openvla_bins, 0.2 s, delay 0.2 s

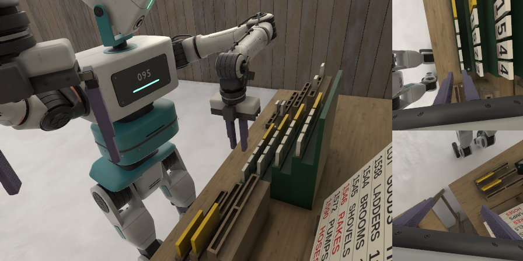R -188 53 369, 13 85 52, 93 -28 22, 128. L 131 45 784, 18 79 59, 85 18 -50, 24. Base. Camera 612, -13 -85 -52

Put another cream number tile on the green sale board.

128 128 128 128 128 128 255 125 120 128 128 128 128 127 128 128 128
